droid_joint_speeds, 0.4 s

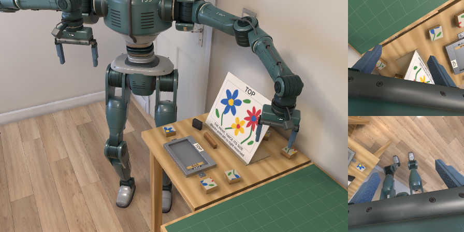R joints 105 39 -88 112 -75 96 -106, 396 -129 1147, 0 0 -100, 0 -100 0, 110. L joints 93 47 -118 32 112 -81 -27, 539 557 996, -5 1 -100, -15 -99 0, 91. Torso joints 475. Base. Camera 1399 327 1666, -81 -9 -58, -13 99 3

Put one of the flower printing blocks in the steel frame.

[0.00, 0.00, 0.00, 0.00, 0.00, 0.00, 0.00, 0.00, -0.18, 0.41, -0.08, -0.03, 0.16, 0.21, 0.15, 0.17, 0.000, 0.000, 0.000, 0.000]
